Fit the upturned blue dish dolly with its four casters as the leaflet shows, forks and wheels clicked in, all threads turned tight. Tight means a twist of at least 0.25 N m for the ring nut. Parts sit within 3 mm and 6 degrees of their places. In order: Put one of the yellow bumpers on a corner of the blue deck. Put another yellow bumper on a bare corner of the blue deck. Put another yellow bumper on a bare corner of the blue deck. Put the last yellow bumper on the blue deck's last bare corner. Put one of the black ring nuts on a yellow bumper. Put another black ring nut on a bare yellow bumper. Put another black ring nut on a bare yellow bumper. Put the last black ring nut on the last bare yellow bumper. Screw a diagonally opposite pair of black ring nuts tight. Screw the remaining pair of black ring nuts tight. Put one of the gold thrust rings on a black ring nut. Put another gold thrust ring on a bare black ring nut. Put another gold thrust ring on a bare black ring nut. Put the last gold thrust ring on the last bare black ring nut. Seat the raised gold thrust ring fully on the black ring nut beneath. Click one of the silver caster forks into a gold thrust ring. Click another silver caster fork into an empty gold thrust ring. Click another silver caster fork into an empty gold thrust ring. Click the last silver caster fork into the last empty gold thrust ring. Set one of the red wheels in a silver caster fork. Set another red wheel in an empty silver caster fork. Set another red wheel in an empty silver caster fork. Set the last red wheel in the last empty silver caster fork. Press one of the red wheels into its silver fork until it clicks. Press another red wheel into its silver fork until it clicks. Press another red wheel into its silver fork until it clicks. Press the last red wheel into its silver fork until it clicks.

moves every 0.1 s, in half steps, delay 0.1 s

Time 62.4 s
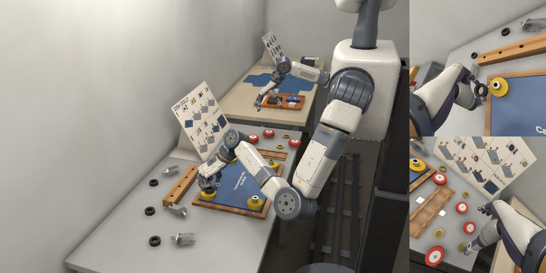C526 R573665664523597491410524536096t515488623i521606624m504606625r487607622l472604602e662635648 L495689531500600499600500508020t515479624i515432625m506456563r490458556l478458551e557660460

L530478632502558498500e462490560
L530484634502558500500e463488565
L532492636500558500500
L532496636500558500500
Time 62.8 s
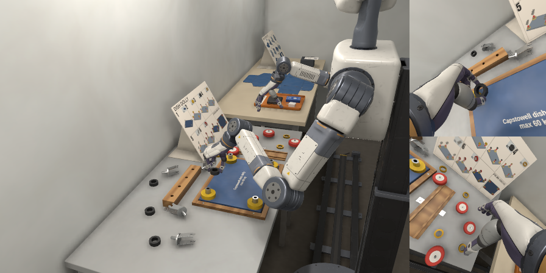C526 R573665663523597491410524536096t515488623i521606624m504606625r487607622l472604602e662635648 L501685559499600500594500466020t515479624i515432625m506455562r490457556l478458551e548658476

L530500634502560500500
L530504634502560500500
L529508628502556500500
L526508615502548498500
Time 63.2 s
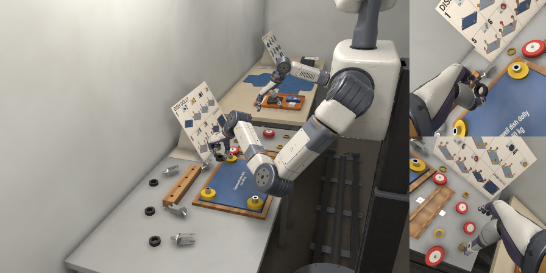C526 R573665664523597491410524536096t515488623i521606624m504606625r487607622l472604602e662635648 L507685582499600499577500436020t515479624i515432625m506455562r490457556l478458551e545655487

L522508595502540498500
L517506572502532500500
L511504545502520500500
L504502521
